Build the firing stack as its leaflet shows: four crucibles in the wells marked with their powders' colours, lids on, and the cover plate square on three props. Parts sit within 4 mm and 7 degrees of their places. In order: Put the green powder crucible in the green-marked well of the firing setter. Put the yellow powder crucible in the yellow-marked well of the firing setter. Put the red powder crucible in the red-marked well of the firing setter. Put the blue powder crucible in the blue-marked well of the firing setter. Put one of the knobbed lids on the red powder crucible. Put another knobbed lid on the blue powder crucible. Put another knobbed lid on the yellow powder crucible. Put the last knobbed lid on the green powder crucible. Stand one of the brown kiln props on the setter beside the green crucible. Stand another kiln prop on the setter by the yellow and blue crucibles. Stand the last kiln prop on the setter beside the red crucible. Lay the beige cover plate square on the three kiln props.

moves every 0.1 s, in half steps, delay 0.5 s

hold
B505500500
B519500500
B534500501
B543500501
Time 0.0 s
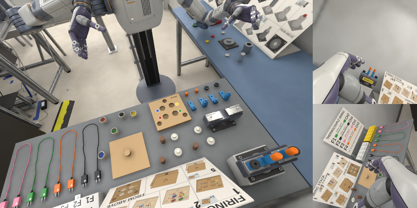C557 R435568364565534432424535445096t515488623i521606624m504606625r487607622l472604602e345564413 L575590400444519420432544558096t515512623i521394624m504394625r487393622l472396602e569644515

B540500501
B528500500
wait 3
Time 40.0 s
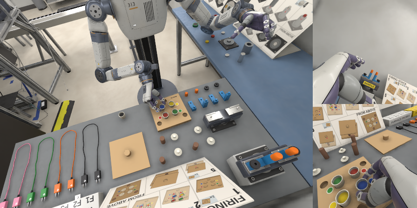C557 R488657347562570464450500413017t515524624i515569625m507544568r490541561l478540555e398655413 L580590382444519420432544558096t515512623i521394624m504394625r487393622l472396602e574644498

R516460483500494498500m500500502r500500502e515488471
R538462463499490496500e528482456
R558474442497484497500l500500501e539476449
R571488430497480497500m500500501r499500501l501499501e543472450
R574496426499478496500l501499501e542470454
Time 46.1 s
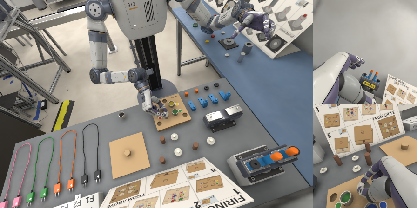C557 R491651334572565475468500405002t515535625i516559626m507544569r490541561l479540555e394649404 L580590382444519420432544558096t515512623i521394624m504394625r487393622l472396602e574644498

hold
R500500502500502500500t501502499i500498499
R500500502500504500500t499500500i500499500
Rt500498500i500502500
Rt500496500i500504500
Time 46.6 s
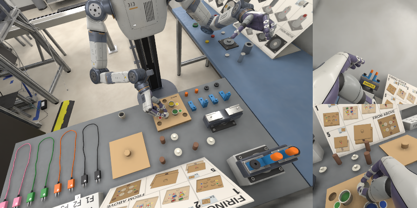C557 R491652334572564475468500405002t515535625i516559626m507544569r490541561l479540555e394649405 L580590382444519420432544558096t515512623i521394624m504394625r487393622l472396602e574644498

Rt500492500i499508500m500500501r500500501l500500501
Rt500494500i499506500m500500502r500500502l500500502
hold
Rm500500502r500500502l500500502
Rm500500502r500500502 Li499500500m500513500r500505501
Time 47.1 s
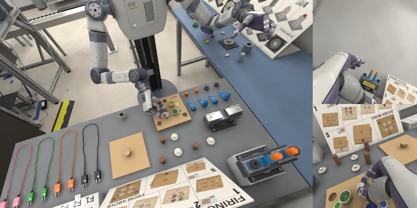C557 R491652335572564474466500406004t515533625i516560626m507544569r490541561l479540555e394650406 L580590382444519420432544558096t515512623i521394624m504394625r487393622l472396602e574644498

Rm500500502 Li496500500m500539491r500528499l501515506
Ri500499500m500500502r500500502l500499501 Li495500500m501556468r501560478l505546502
Rm500500502 Li495500500m502546454r502558452l507563477
Lm502522460r504533448l506547454
Rl501500501 Lr502507467l504518458
Li500499500l500500480
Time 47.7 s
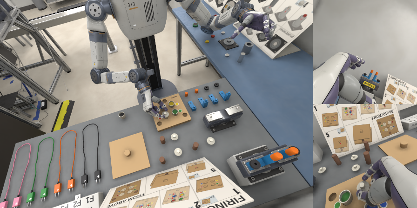C557 R491652335572564474466500406013t515527625i515567626m507543571r490541564l478540558e394650406 L580590382444519420432544558096t515512623i521394624m504397625r487394622l472396602e574644498

Rt500501500 Lr500500498l501500496
R500498500 Lt500498501i500504502r500500499l500499497
R500484500 L489508490502500500500t500488502i500512502
R498466500 L475518475504500501500t500488501i500511501l500499498
R488442501500502498500e495486479 L454534458508500500500t500487501i500513500
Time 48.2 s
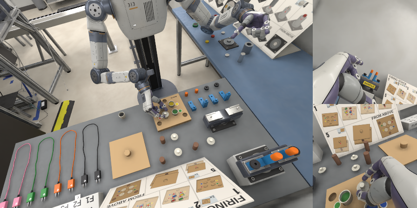C557 R491652335572564474466500406013t515527625i515566626m507543574r490541566l478539559e394650405 L580590382444519420431544558072t515512623i515395624m506456576r490460569l479463567e574644498

R470428505 L440544443512500499500i500511500
R451420508499504496500 L429552433516498500500i500512500
R433422513499504494500 L425554430518498499500t500498498i500512500
R500500500500500500500 L500500500500500500500t500493499i500512500
Lt500491500i500512500
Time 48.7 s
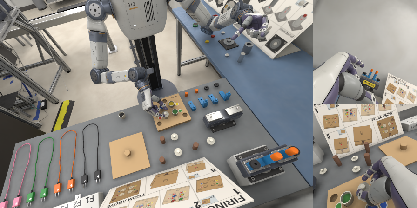C557 R491649335572564474466499406012t515528625i515566626m507543574r490541566l479539560e395649405 L578592380444520420431543559059t515504624i515405626m506456574r490459566l478461560e574645496

Lt500489500i500505500
Lt500489500i500506500
Lt500490500
L505504497t500490500
Lt500497499i500505499m500500499r500500499l500500499e508494506
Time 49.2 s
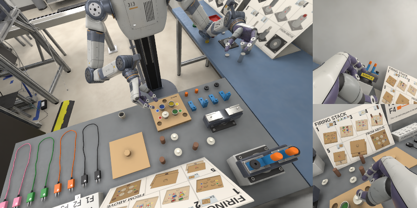C557 R482634336573562471464499407012t515528625i515566626m507543574r490541566l479539560e389646402 L569599372444525421432539561039t515493625i515424625m506456574r490459566l479461560e571649489

Lt500497499i500505499m500500497r500500497l500500497e515488511
Lt500498499e520482515
Lt500498500m500500497r500500497l501500497
Lm500500497r500500498l501499498
Lr500499498
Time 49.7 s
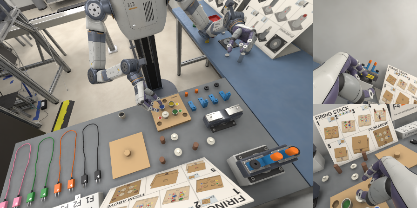C557 R485638336572563472465499406012t515528625i515566626m507543574r490541566l479539560e392647402 L569599372444526421432539562018t515478625i515433626m506456574r490459566l479461560e571649489

Lt500499500m500500498
Lt500500501i500496501m500500502r500500502l500501502
R500496500 L500494500t500499501l500500502
R498482500e500482500 L498480500l500500502e500482500
R500462500e500464500 L500464500m500500502r500500502l500500502e500464500
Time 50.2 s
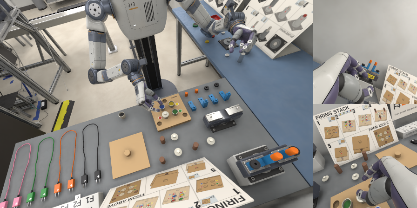C557 R486638336572563472465500406012t515528625i515566626m507543574r490541566l479539560e393647402 L570600372444526421432539562013t515474624i515438625m507456570r490460562l479460556e574646491

R500446500e501450498 L500448500m500500502e502450500
R500444500e503450497 L500446502r500500502e503450497
R500448500e501452498 L500448500m499500502l500501501e503452497
R500454500e500454500 L500452500e500454498
R500460500e499456502 L500460500m500500501e499456502
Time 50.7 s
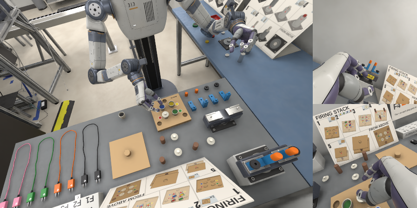C557 R486637335572563473465500406012t515528625i515566626m507543574r490541566l479539560e393646402 L570598372444526421432539562014t515473625i516434626m507456571r490459564l479460557e574645491

R500474500e495462505 L500474500e494462508
Re497480505 L500490500
hold
hold
hold
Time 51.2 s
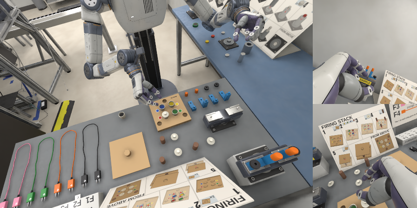C557 R486624335572563472465500406012t515528625i515566626m507543574r490541566l479539560e393634401 L570586372444526421432539562013t516473625i516434626m506456574r490459566l478461560e574633491

hold
R478496503500502500500 L488512486502498500500
R454496505500504498500 L474526470504498501500
R423496505499506496500 L456544447509496502500
R403494506499510496500e416488536 L444556434513494501500
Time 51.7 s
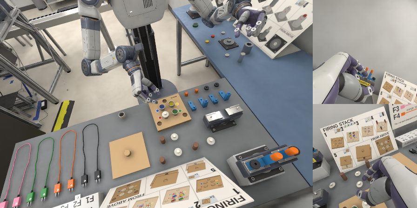C557 R486621335572563472465500406012t515528625i515566626m507543574r490541566l479539560e393630402 L570582372444526421432539562013t516473625i516434626m507456574r490459566l478461560e574629492

R389492510499512496500e404480543 L436564426515492502500
R389490512499512494500e403476549 L436566426515490502500
R400492511497510495500e412474551 L436564426517490502500
R410492511497510497500e421470547 L435566424519490501500
R428494508500508498500e436470539 L435566424519490503500e429514431
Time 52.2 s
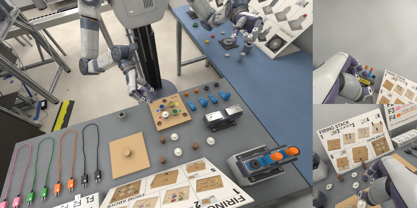C557 R479620336572563471463500407012t515528625i515566626m507543574r490541566l479539560e386630405 L566587367445528421431537562013t516473625i516434626m507456574r490459566l478461560e570632486

R446496506e452472529 L435566424521488503500e456500441
R469498502500502500500e471482518 L437566423521488503500e482490445
L438564425521488503500e495482441
L438566425519488503500e499478438
L438566425519490501500e501474432
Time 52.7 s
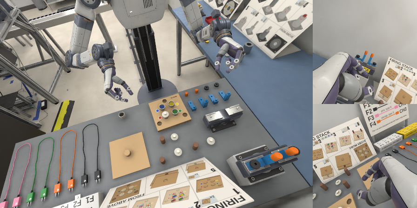C557 R453618339571559463454500411012t515528625i515566626m507543574r490541566l479539560e364624417 L550603348450538422425527561013t516473625i516434626m507456574r490459566l478461560e550641468

L437566423519490501500e500468426
L438566425519490503500e499460422
L438566425517490504500e494452419
L441568428517490502500e478454421
L448564435515492500500e456464433
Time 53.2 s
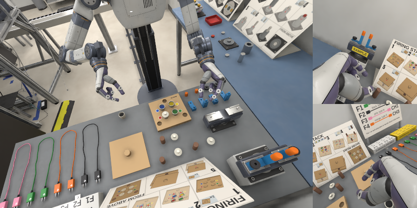C557 R446617339571559461452500412012t515528625i515566626m507543574r490541566l479539560e357620421 L535620329456550425419515557013t516473625i516434626m507456574r490459566l478461560e544639453

L452560442513494501500e442472442
L462552456509496502500e448478459
L474542471506496500500
L488526486
R500500502
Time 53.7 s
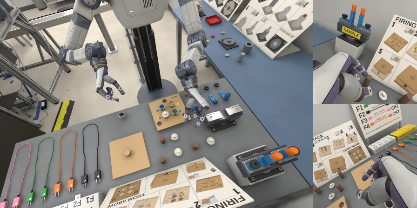C557 R446617339571559461452500412012t515528625i515566626m507543574r490541566l479539560e357620420 L519637311461560430414505551013t516473625i516434626m507456574r490459566l478461560e542629434

hold
hold
hold
L486512477e494476475
L474524453e483450451
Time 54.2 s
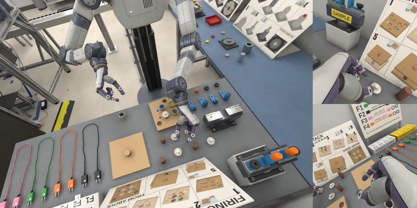C557 R446617339571559461452500412012t515528625i515566626m507543574r490541566l479539560e357620420 L511649301464564433412501548013t516473625i516434626m507456574r490459566l478461560e532624425

L470538446e473438441
L479548460e469446452
L490546478e475460467
L498534492e485474481
L502520500
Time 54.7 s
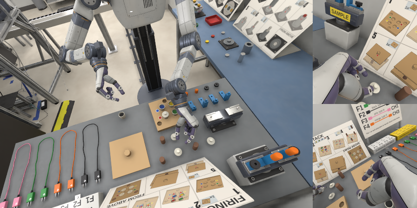C557 R446617339571559461452500412012t515528625i515566626m507543574r490541566l479539560e357620421 L510650298463564433412501548013t516473625i516434626m507456574r490459566l478461560e531623423

hold
hold
hold
hold
Lt500493500i500506500
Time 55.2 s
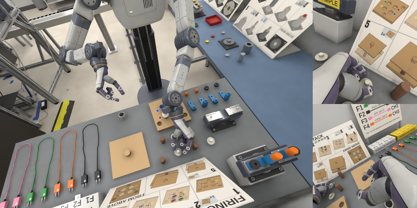C557 R446617339571559461452500412012t515528625i515566626m507543574r490541566l479539560e357620420 L506660291464564433412501548013t516473625i516434626m507456574r490459566l478461560e525611413

hold
Lt499493500i500506500
Lt499494500i500506500
Lt500494498i501506498m500500499r500500499l500500499
Lm500500497r500500497l501499498
L499490502t500493498i501507498l501500497
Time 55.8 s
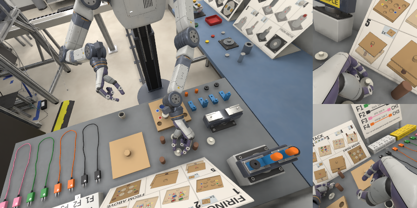C557 R446617339571559461452500412012t515528625i515566626m507543574r490541566l479539560e357620421 L506661291463564433412500548009t516470625i516436626m507456574r490459566l478461560e525611412

L496472509m500500497r500500497l501500497e533504506
L492456527500502500500m500500497l500500498e563508513
L483454556t501493498r499499498e583516526
L476458583500504502500e585528542
L468462601500506502500e575536551
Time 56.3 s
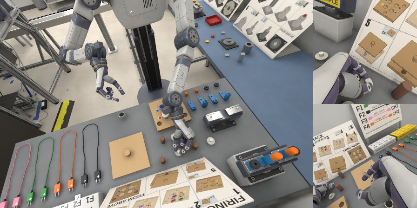C557 R446617339571559461452500412012t515528625i515566626m507543574r490541566l479539560e357620421 L506661291464564433412501548002t515465625i516441625m507456572r490459564l479461558e525611412

L466464610500506500500e566536556
L465466614500506500500e555534554
L465472614500506500500e539536558
L465478614500506500500e527538559
L466486612500506500500e523536556
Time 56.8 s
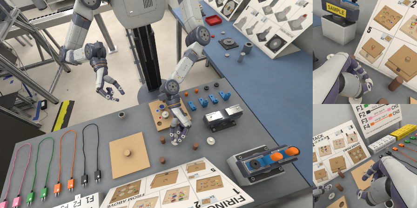C557 R446617339571559461452500412012t515528625i515566626m507543574r490541566l479539560e357620421 L503651303463564433413500549001t515465625i516441626m507456569r490459561l479461556e539614417

L468498603500506502500e519530549
L474512585
L483528556500502500500
L489534530500502500500
L495524512
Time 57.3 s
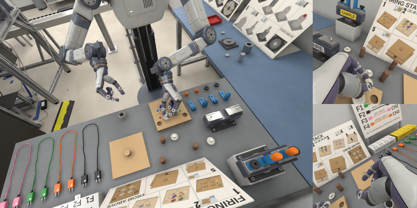C557 R446617339571559461452500412012t515528625i515566626m507543574r490541566l479539560e357620421 L494644331460564435415501553001t515465625i516441626m507456569r490459561l479461556e551623431

hold
hold
hold
L502504500
L502508500
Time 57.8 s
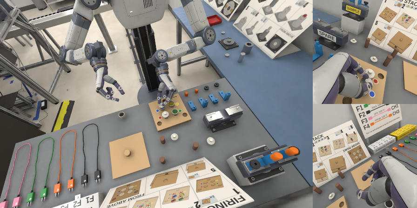C557 R446617339571559461452500412012t515528625i515566626m507543574r490541566l479539560e357620420 L489648347458564436417500555002t515465625i516441626m507456569r490459561l479461556e554629441

L502514500
L500514500
L500514500
L498508500
L500504500
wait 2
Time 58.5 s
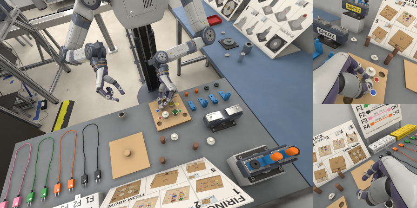C557 R446617339571559461452500412012t515528625i515566626m507543574r490541566l479539560e357620420 L490650347457564436417500556001t515465625i516441626m507456569r490459561l479461556e554630442

L500500500500498500500t500497499i500503499
L500500500500496500500t500501500i500501500
L498500500500496500500t500502500i500498500
Lt500504500i499496500
Lt500508499i499491499m500500501r500500501l500500501
Lt500506499i499493499m500500502r500500502l500500502
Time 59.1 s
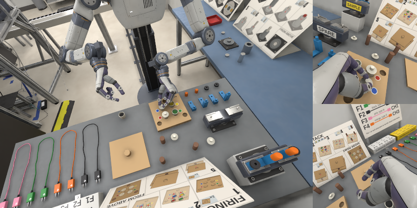C557 R446617339571559461452500412012t515528625i515566626m507543574r490541566l479539560e357620420 L490652347457564436417500556001t515465625i516441626m507456569r490459561l479461556e553631443

Lt500503500i500496500
L500498500t500501500i500499500m500500502r500500502l500500502
L503482495500502500500m500500502r500500502e510488489
L509462487500504500500l501500502
L529458462500508500500m499500502
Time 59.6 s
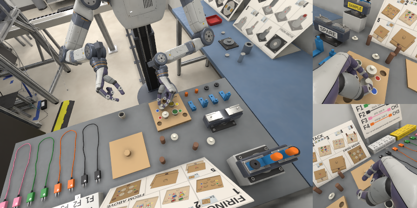C557 R446617339571559461452500412012t515528625i515566626m507543574r490541566l479539560e357620420 L489652347459564435416500554008t515470625i515437626m507456569r490459561l479461556e552631443

L549468434500512500500r500501501e534464473
L564484411500514500500m500500502e542454469
L569496404500518500500m500500501r500501501e537452468
L568508409500518500500e528458472
L561512416500516500500e518464473
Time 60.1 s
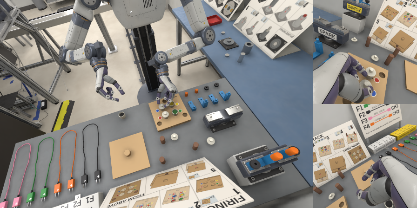C557 R446617339571559461452500412012t515528625i515566626m507543574r490541566l479539560e357620421 L490648346458564436416500555014t515473624i515433625m507456572r490459565l478461559e554629441

L548518436500510500500e509474477
R500500500 L534524456500506500500
L517522477500504500500
hold
hold
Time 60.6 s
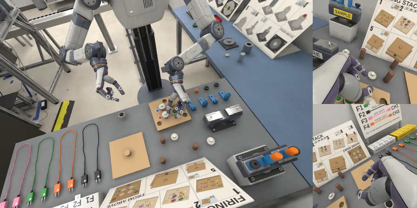C557 R446617339571559461452500412012t515528625i515566626m507543574r490541566l479539560e357620420 L504645326450564442424500565014t515473624i515433625m506457574r490460566l479461560e562619434

hold
L500500500
L500502498
L485508483
L466518465
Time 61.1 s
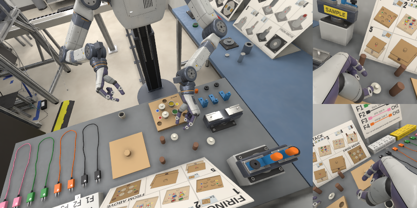C557 R446617339571559461452500412012t515528625i515566626m507543574r490541566l479539560e357620420 L511649316447564445428500569014t515473624i515433625m506457574r490460566l479461560e563616431

L457532459
L464548464
L478550479
L491540490e474506494
L500522498
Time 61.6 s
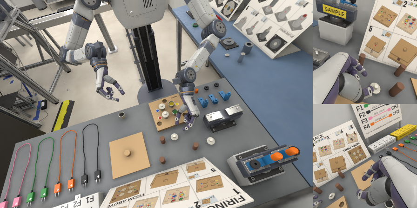C557 R446617339571559461452500412012t515528625i515566626m507543574r490541566l479539560e357620420 L509650315447564445428500569014t515473624i515433625m506457574r490460566l479461560e561616430

hold
hold
hold
Lt500495500i500505500
hold
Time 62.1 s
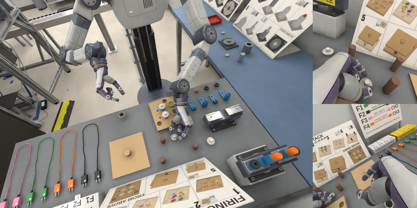C557 R446617339571559461452500412012t515528625i515566626m507543574r490541566l479539560e357620420 L503660308447564445428500569014t515473624i515433625m506457574r490460566l479461560e550618425

Li500505500
Lt500496500i501505500
Lt500496500i501505500
Lt500496500i501505500
Lt500496500i500504500
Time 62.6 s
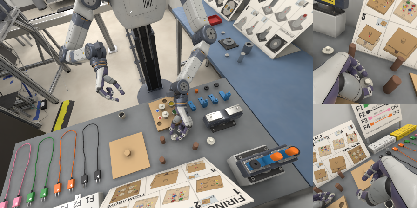C557 R446617339571559461452500412012t515528625i515566626m507543574r490541566l479539560e357620420 L503660308447564445428500569011t515471624i515435625m506457574r490460566l479461560e549618425

Lt500497499i500504499m500500499r500500499l500500499
L500494502i500504498m500500497r500500497l500500498
L501478504t500494498i501507498l500500497
L500458515i501506499m500500497r500500497
L498442540i501505499m500500497r500499498l500499498
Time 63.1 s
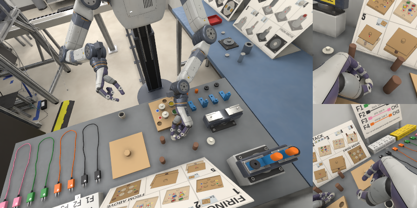C557 R446617339571559461452500412012t515528625i515566626m507543574r490541566l479539560e357620420 L503660308447564445428500569003t515466625i516441626m506456574r490460566l479461560e549618425

L499442568e556500535
L497450596e565506552
L497464608e559512561
L496476614e552518567
L495486611e544518567
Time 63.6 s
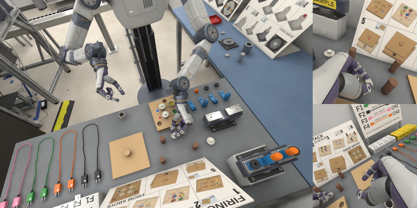C557 R446617339571559461452500412012t515528625i515566626m507543574r490541566l479539560e357620420 L503655310447564445428500569002t515466624i516442626m506456571r490460562l479461557e551618425

L495498602e537516563
L497508585e526514555
L499520560e515512544
L499526535e507512529
L498518515
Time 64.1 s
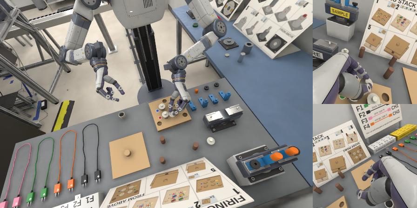C557 R446617339571559461452500412012t515528625i515566626m507543574r490541566l479539560e357620421 L503645334447564444427500569002t514466624i516442626m506456569r490459562l478460556e565620438

L499508504
Lt502494499m500500499r500500499l501500499
hold
hold
L500504500
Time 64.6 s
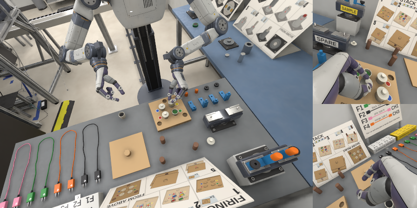C557 R446617339571559461452500412012t515528625i515566626m507543574r490541566l479539560e357620421 L502648351447564445428500569002t514466624i516442626m506456569r490459562l478460556e570623450

L500508500
L500514500
L500516500
L500514500
L500510500
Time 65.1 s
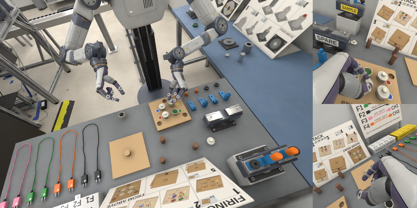C557 R446617339571559461452500412012t515528625i515566626m507543574r490541566l479539560e357620420 L502648351447564445428500569002t515466625i516442626m506456568r490459561l479460555e571624450

hold
hold
hold
L500500500500498500500t500496499i500503499
L500500500500496500500t500499500i500501500
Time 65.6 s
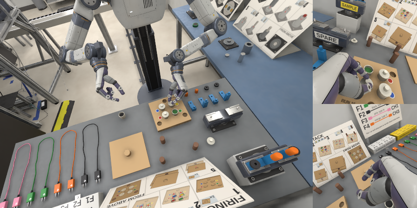C557 R446617339571559461452500412012t515528625i515566626m507543574r490541566l479539560e357620420 L502651351447564445428500569002t515466625i516442626m506456568r490459561l479460555e570625451

Lt500502500i500498500
Lt500504500i500496500
Lt500508499i499491499m500500501r500500501l500500501
Lt500506500m500500502r500500502l500500502
Lt500503500i499495500m500501504l500501503
L500498500r500500502
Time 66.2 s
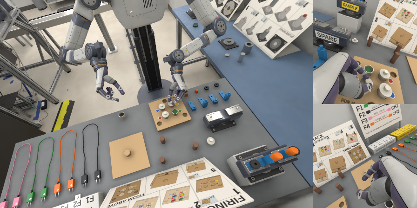C557 R446617339571559461452500412012t515528625i515566626m507543574r490541566l479539560e357620420 L502652351448564444427500568003t515467625i516441626m506456568r490459561l479460555e569625451

L503484497501500498500m500500502r500500502l500501502
L510466491503500497500m500500502r500500502
L528454472506502492500r500500502e521464468
L550454452512502489500l501500501e528448456
L568456433516504483500m500499501e530436447
